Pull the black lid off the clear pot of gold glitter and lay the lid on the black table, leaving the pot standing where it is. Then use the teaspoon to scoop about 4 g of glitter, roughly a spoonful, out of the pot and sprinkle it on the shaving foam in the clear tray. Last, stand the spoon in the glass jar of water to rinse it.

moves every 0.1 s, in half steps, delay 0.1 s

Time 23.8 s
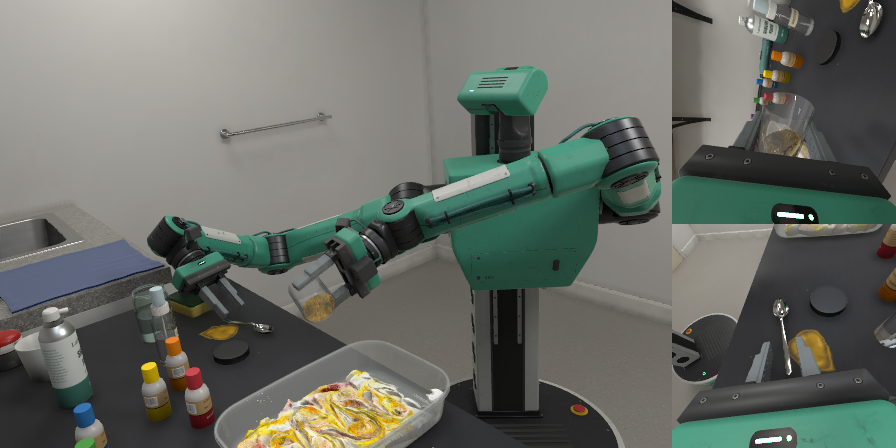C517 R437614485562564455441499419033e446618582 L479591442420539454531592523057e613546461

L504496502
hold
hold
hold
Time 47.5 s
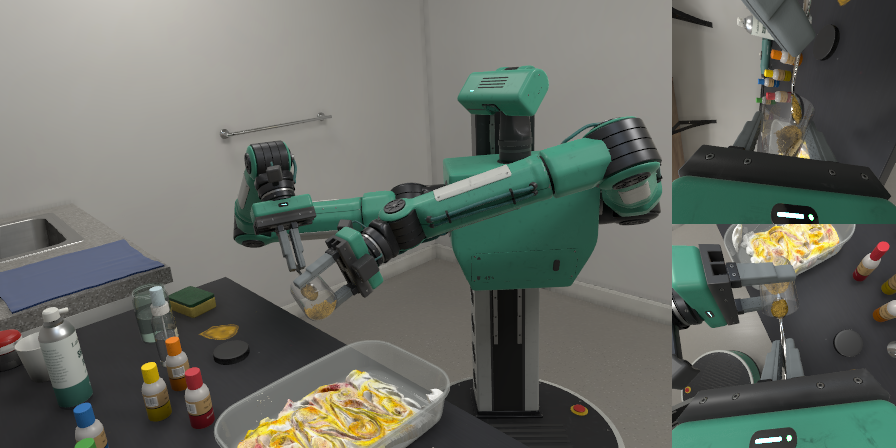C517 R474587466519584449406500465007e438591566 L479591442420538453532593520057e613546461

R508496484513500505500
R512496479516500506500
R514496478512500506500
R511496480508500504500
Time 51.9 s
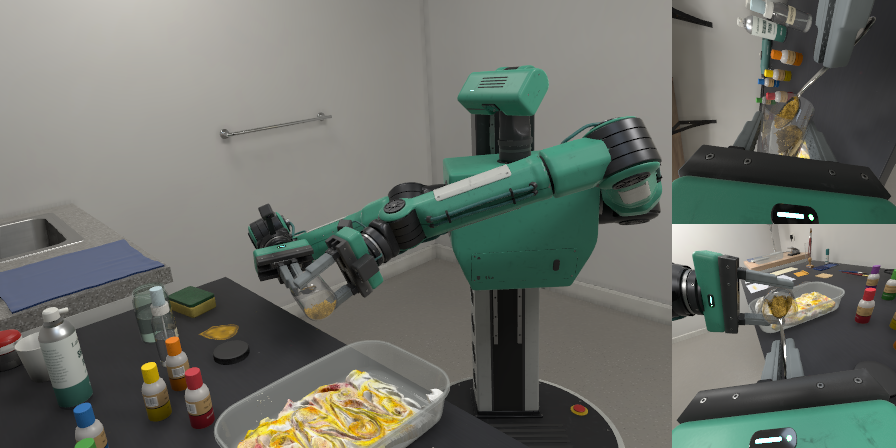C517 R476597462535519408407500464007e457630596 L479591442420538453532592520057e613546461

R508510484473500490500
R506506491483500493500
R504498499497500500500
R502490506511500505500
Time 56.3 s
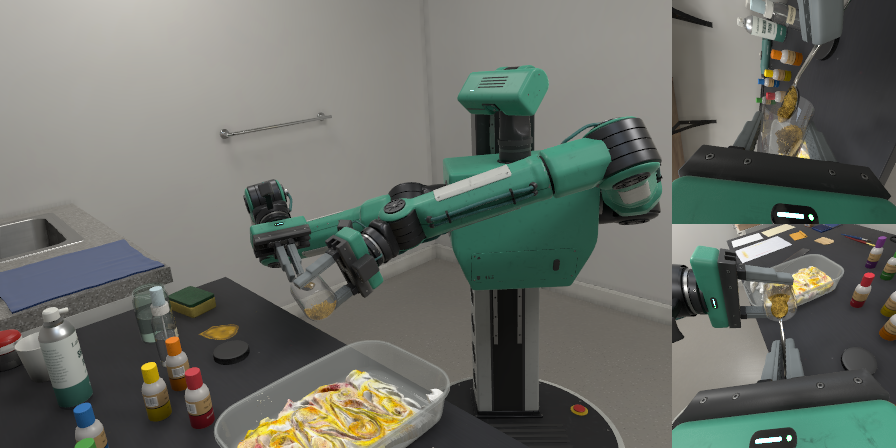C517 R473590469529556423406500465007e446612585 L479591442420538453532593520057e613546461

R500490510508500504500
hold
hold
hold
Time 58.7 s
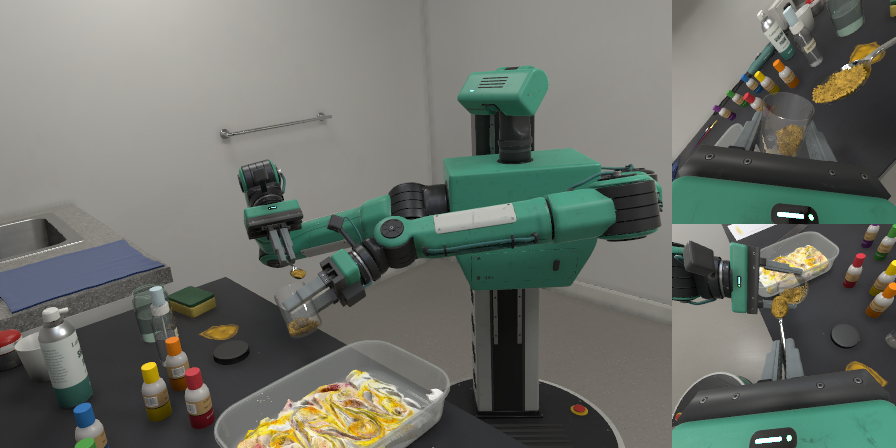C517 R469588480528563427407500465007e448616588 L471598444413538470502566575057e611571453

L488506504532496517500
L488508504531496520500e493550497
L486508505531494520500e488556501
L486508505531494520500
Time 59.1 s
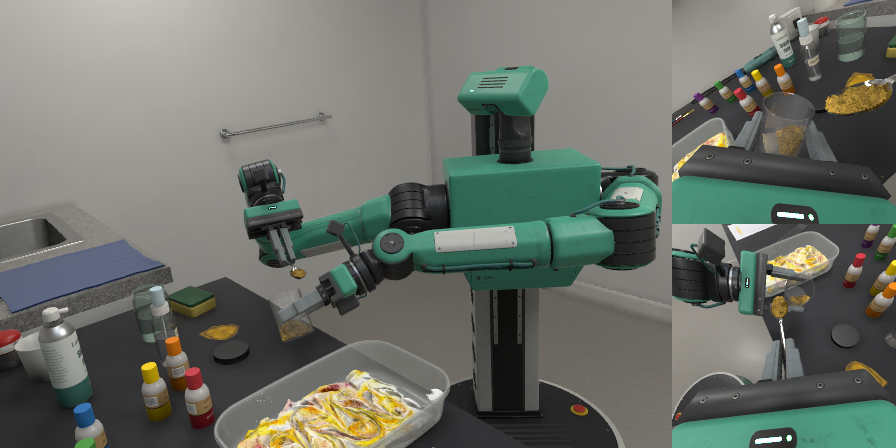C517 R469588480528563427407500464007e448616588 L467600444409532475492546588057e610583452

L488508504531496520500
L488508504531496520500
L486506505531494520500
L486510505531494520500
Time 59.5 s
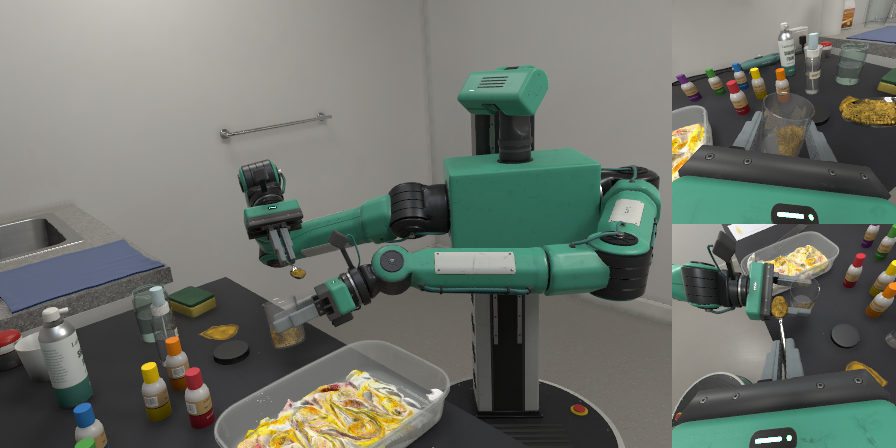C517 R469588480528563427407500465007e448615589 L464602445406525478484522596057e608597453

L488514504528496519500e486550515
L492526503520496515500e493530510
L497536502513498508500e495518506
L500530503506500505500e495508503
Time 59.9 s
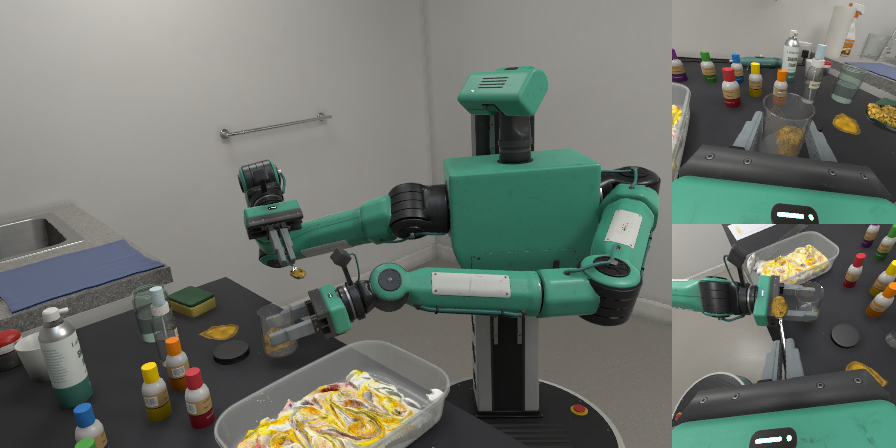C517 R469588480528563427407500465007e448616588 L461607445404518479479501598057e607605455

L501518502
L502506503500500500500
L502500503
hold
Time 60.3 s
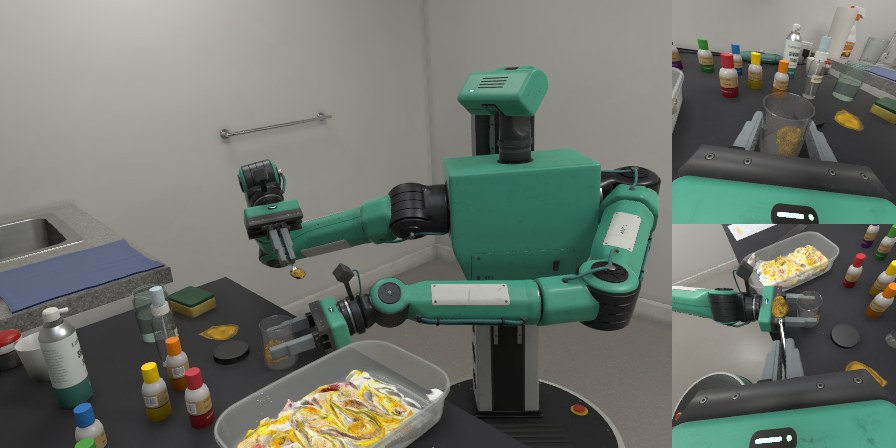C517 R469588480528563427407500465007e448616588 L461611445404517479479499598057e607606455

hold
L503498500500500500523
hold
hold
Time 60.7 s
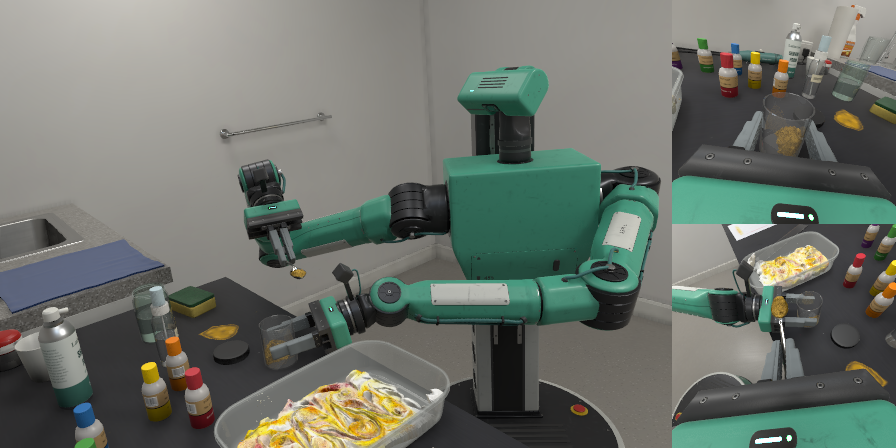C517 R469588480528563427407500465007e448616588 L461611445404517479479499598076e607606455

hold
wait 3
L508494504
L519488506
R505498494500502500500 L539478509
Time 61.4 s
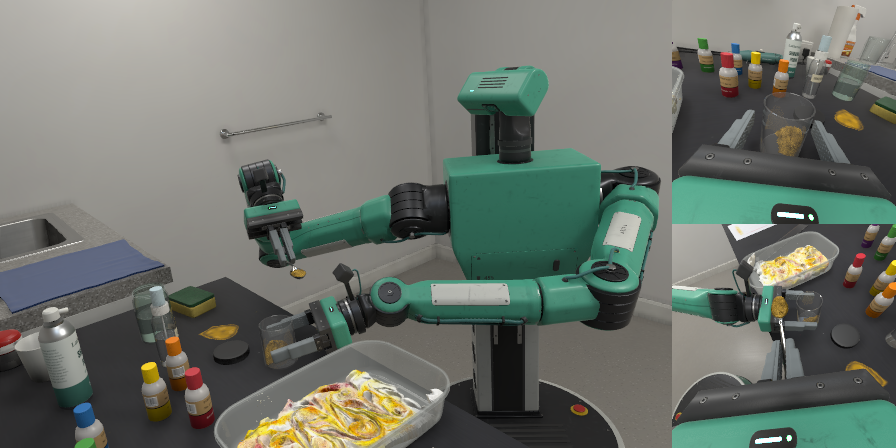C517 R469588480528563427407500464007e448616588 L462610445404517479479499598080e608606454

R506500481500504500500 L561468513
R511504457500506500500 L578464513e563496465
R517508434498510501500 L588466513e572492463
R522512413498514501500 L596468510e581494465
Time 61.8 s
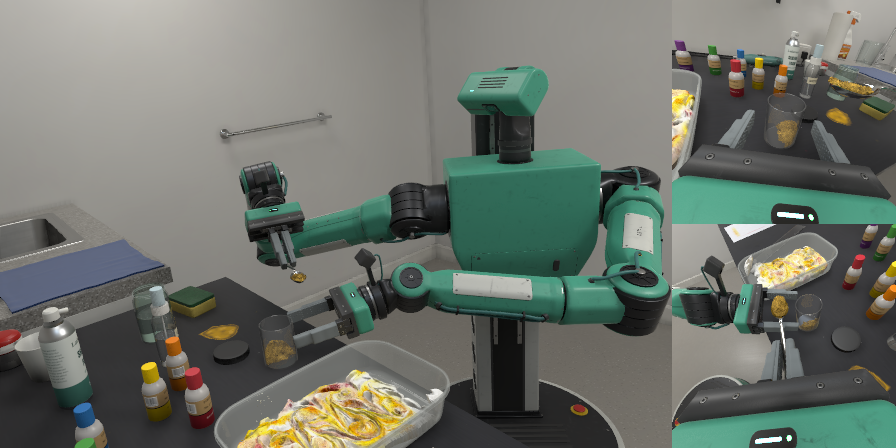C517 R470589473525563426405500468007e445610584 L475604448404517479479499598080e622606447

R524512402497516500500 L601472507e586498469
R526512398497518500500e474442433 L603476503e588496472
R526514398497518500500 L603478503500500500500e589490476
R525512397497518500500 L604476505e594490480
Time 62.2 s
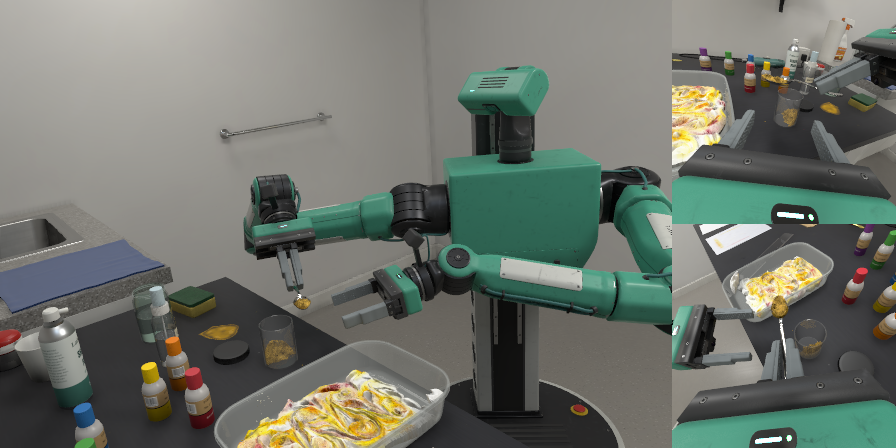C517 R475593452516562423402500479007e439597571 L497599449404517479479499598080e641606441

R526514398497516500500 L604476505e593488486
R527514397497516500500 L603478503e593486490
R525512397497518500500 L603478503e599480494
R525512397497518500500e511416401 L598478504e596482500
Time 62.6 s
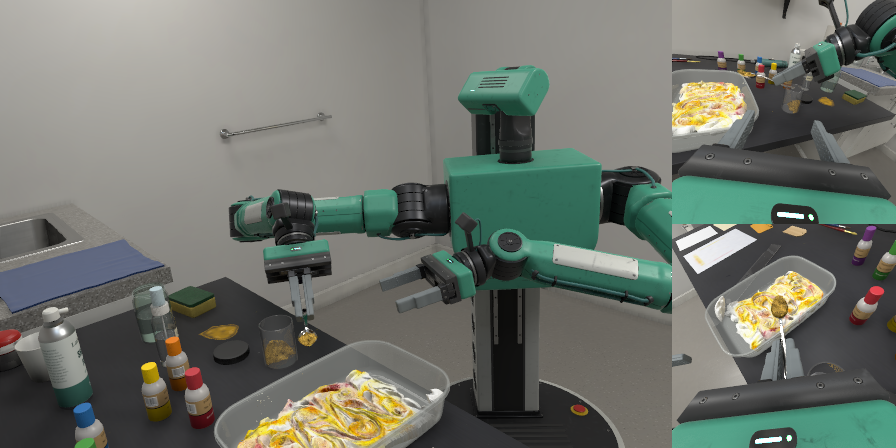C517 R480597429507561421400500491007e437581552 L519594449404517479478500598080e662603438

R525512401497516500500e519410403 L591478504e588480503
R520504417502514496500 L571484503e572482505
R513498439511510485500 L547488504e550484504
R506490464518506477500 L524494503
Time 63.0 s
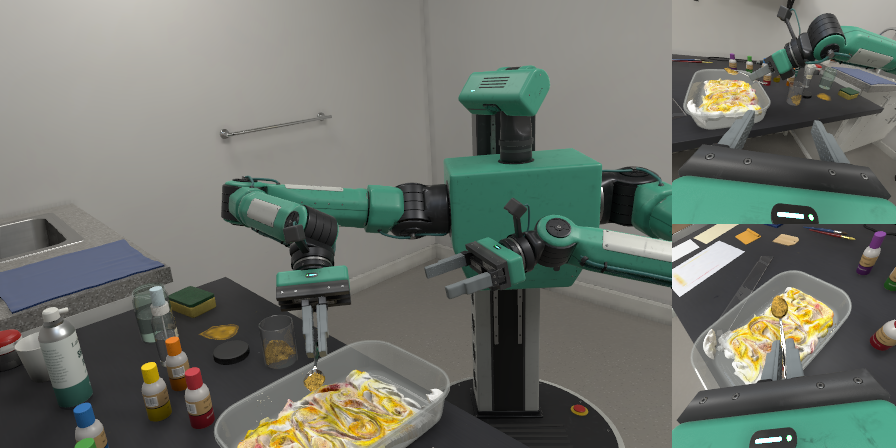C517 R484600409500563422400503502007e442566534 L536591449404517479479499598080e678600439

R501482484522502472500
R501478494524502471500 L504498502
R502478499522500472500
R503482500520500476500
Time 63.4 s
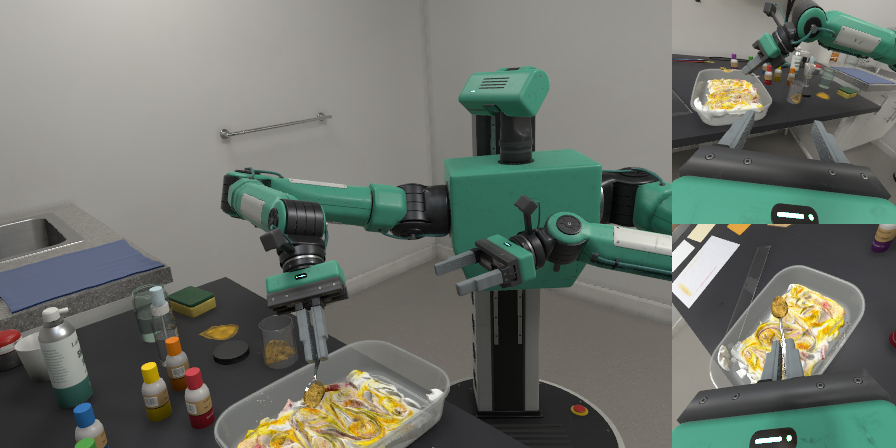C517 R484597405513574433403523507007e444561528 L538590450404517479479500598080e679599439

R501486502514500482500
R502486506513498484500
R503486515514498482500
R508486514516500481500
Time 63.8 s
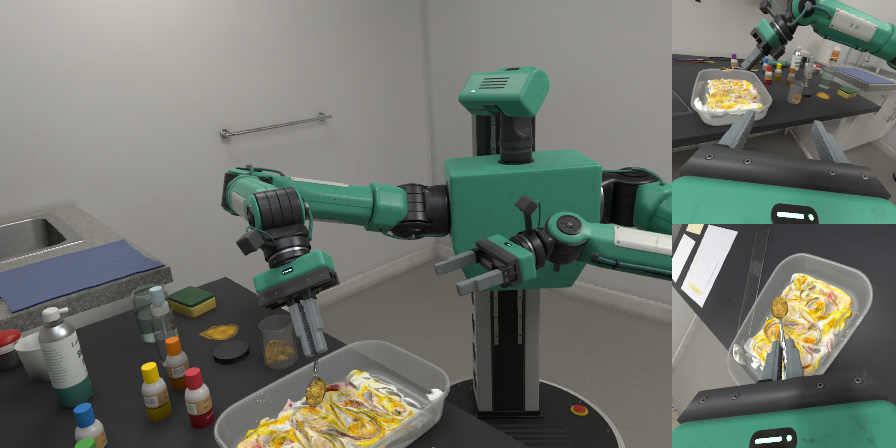C517 R484594406524578443407536510007e445561527 L538590449404517479479499598080e679599439

R513486505516500481500e512480482
R519486499516498481500e514476475
R519486496515498480500
R512490504518500480500
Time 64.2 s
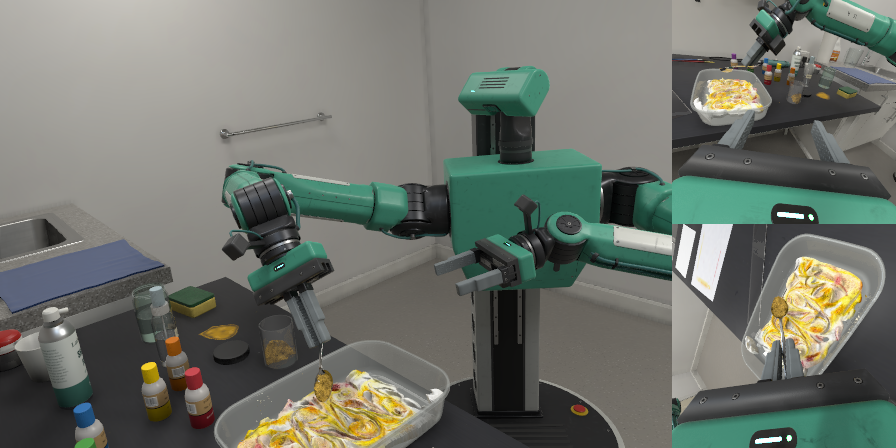C517 R487591407536580453413548514007e447557523 L538590450404517479479499598080e679599439

R504490512518500480500
R500488517515500480500
R498488518515498480500e506494491
R504490512518498480500e511488485
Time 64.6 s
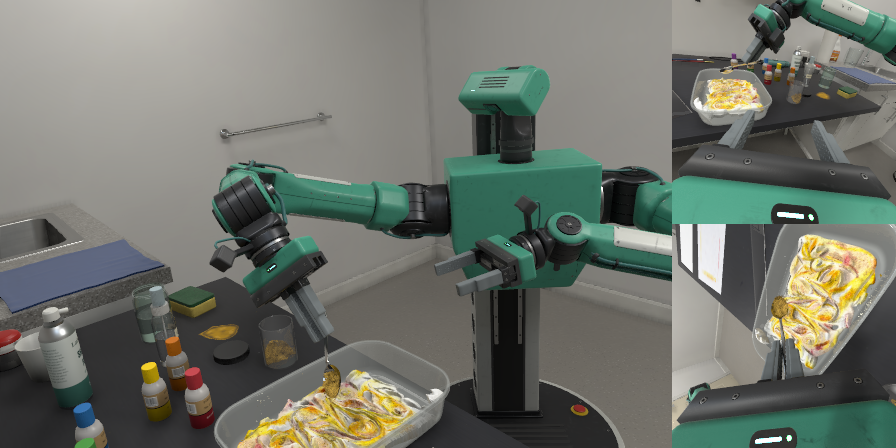C517 R487590409549579463422558521007e447557521 L538590450404517479479499598080e679599439

R511490502518498480500
R517492496516500481500
R515492494515500480500e517488468
R510490500515498480500e516488474
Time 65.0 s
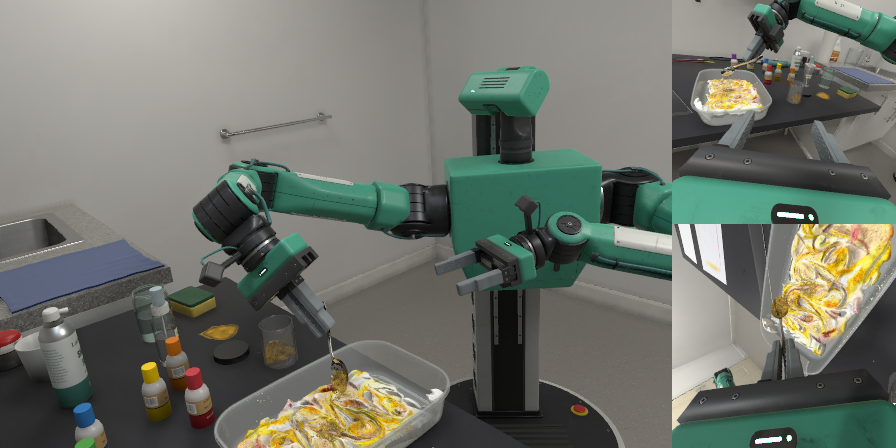C517 R489588409561575473431566529007e450555516 L538590449404517479479499598080e679599439

R503490510516498481500
R499494516516500481500
R496496515517500478500e505500487
R500496510517498478500e511498480
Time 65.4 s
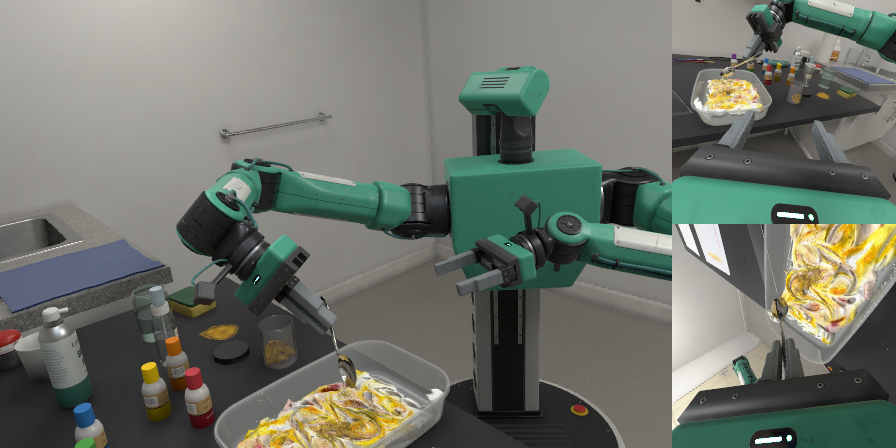C517 R489587410572567482442572537007e451555514 L538590450404517479479499598080e679599439

R508494501516498481500e515498472
R514498495516498481500e518498467
R514496492515498480500e519500464
R511496502511500485500
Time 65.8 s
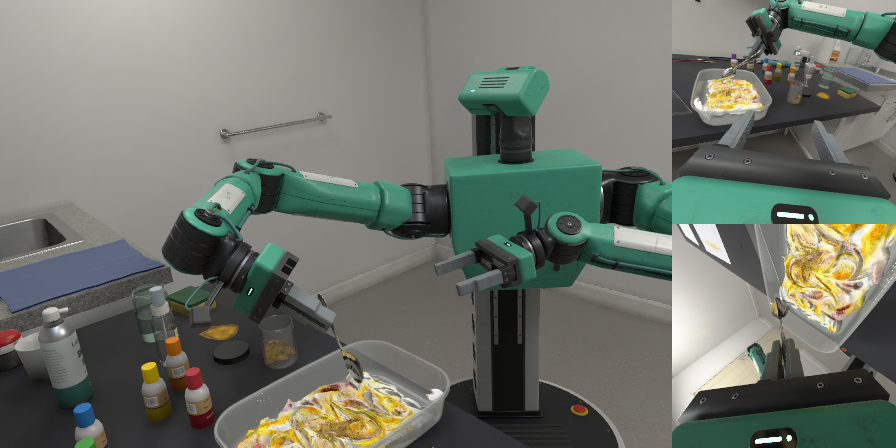C517 R491587410581557490452575545007e454554508 L538590449404517479479499598080e679599439

R510498515
R506496518502500499500
hold
R504498502
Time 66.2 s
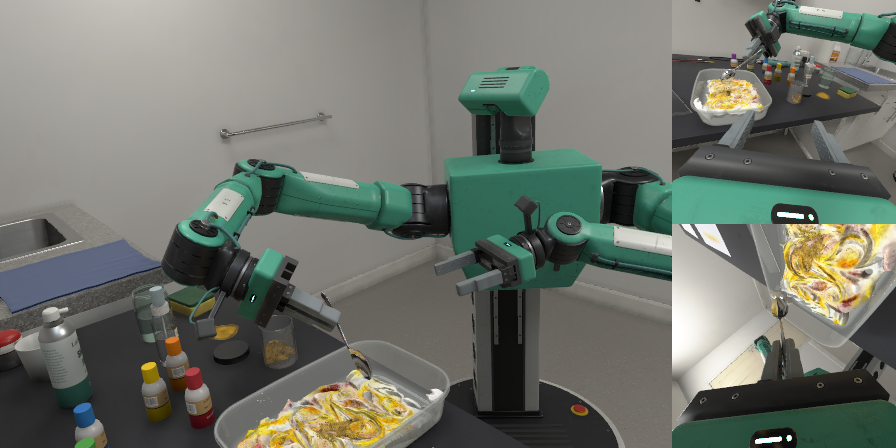C517 R492586412584553492456576548007e453554510 L538590450404517479479500598080e679599439

hold
hold
R499490506500502500500
R494480509501504502500
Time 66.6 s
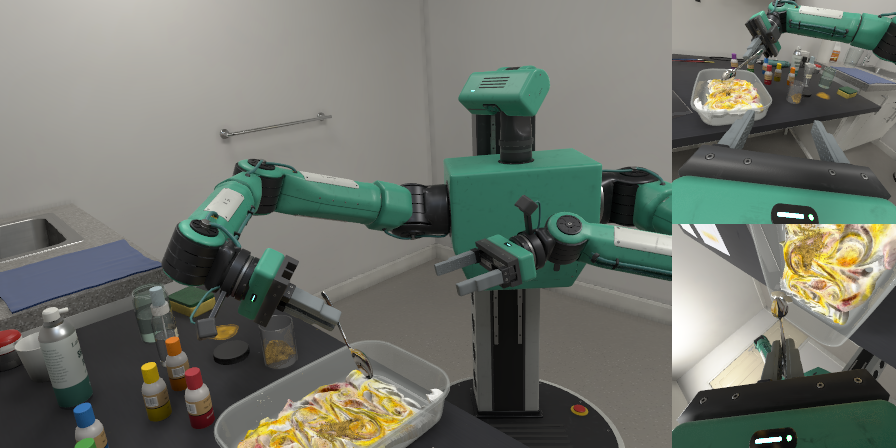C517 R492587412584553493456576549007e453554510 L538590449404517479479499598080e679599439

R482464516505508504500
R470444524506512505500
R457432536510518507500
R445432544513522508500
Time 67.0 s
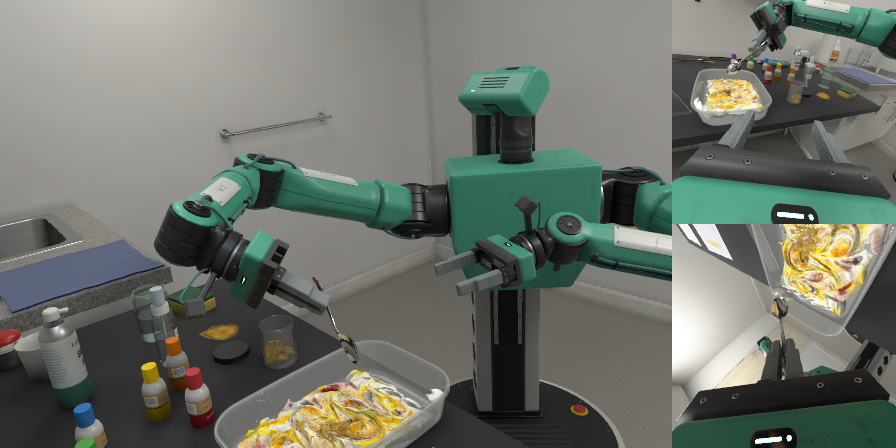C517 R487578415582556488458572555007e452550517 L538590449404517479479499598080e679599439

R437438550516526508500
R429448553517528510500e487490551
R428454554519528509500
R429462555519528506500
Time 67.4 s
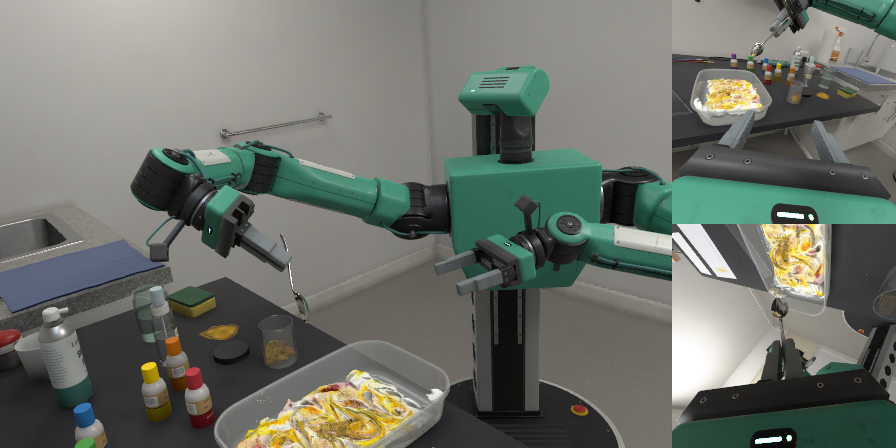C517 R472566426575563480466562570007e449547529 L538590450404517479479500598080e679599439

R429466555521530505500
R429470555521530505500
R431474554520528503500
R431478554520528503500
